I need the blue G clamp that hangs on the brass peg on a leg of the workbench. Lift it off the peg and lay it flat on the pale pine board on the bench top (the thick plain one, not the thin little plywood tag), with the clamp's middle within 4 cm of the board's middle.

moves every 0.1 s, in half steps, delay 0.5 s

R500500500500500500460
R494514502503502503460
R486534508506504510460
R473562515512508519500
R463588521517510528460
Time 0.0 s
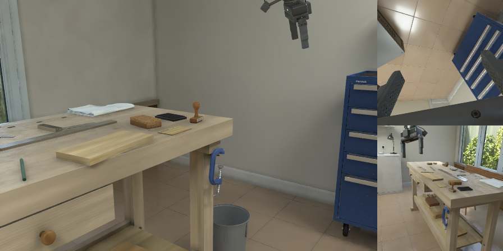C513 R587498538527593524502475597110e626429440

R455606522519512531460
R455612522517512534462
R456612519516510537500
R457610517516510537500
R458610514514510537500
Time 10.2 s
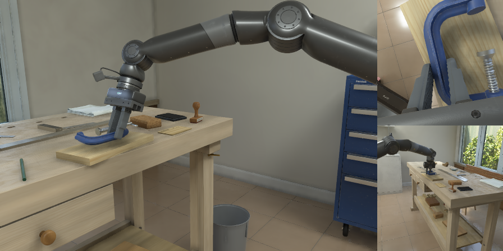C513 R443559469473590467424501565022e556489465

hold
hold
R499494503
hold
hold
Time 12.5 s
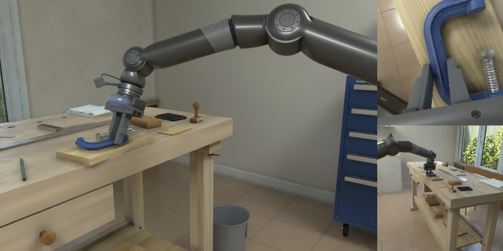C513 R443563469471590467424500565022e556490466

R500500500500500500516
hold
hold
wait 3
R501490502500500500507
R504474505
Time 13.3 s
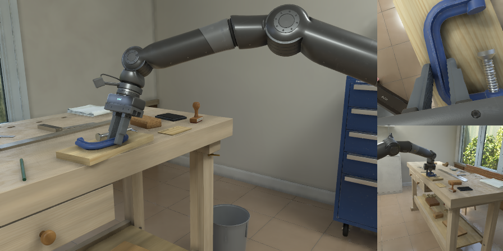C513 R443563469472590467424500565025e555491466

R508448510500500500515
R511426513
R515408516500500500517
R517402515
R514410514
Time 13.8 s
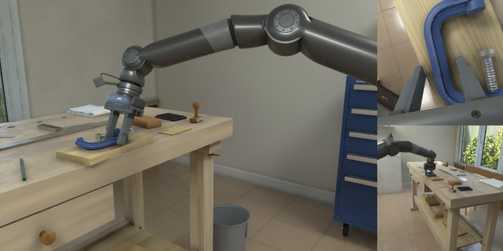C513 R443562469472590467424500565045e556491466

R511432511
R507458506
R503482503
hold
hold
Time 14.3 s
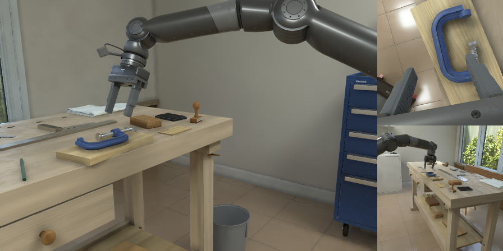C513 R446541473472590467424500565070e559483465

hold
hold
hold
hold
R501500497
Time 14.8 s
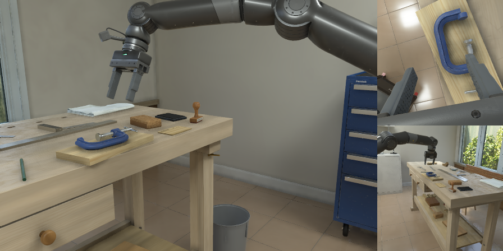C513 R447534474472590467424500565070e560481465

hold
R500500500
hold
hold
hold
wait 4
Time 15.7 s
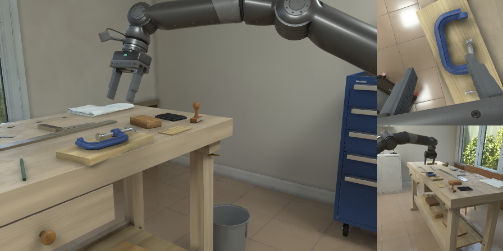C513 R447534474472590467424500565070e560481465

hold
hold
hold
hold
hold
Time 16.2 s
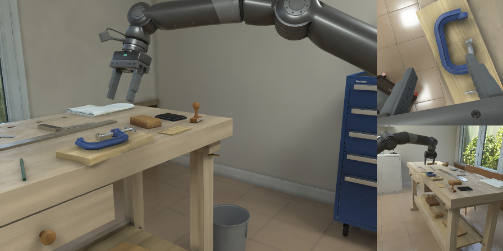C513 R447534474472590467424500565070e560481465

hold
hold
hold
hold
hold
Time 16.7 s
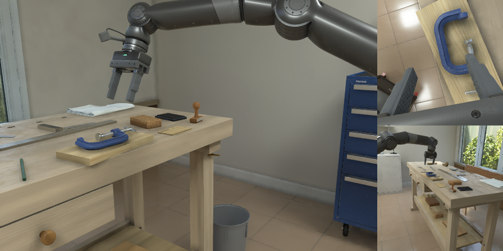C513 R447534474472590467424500565070e560481465

done
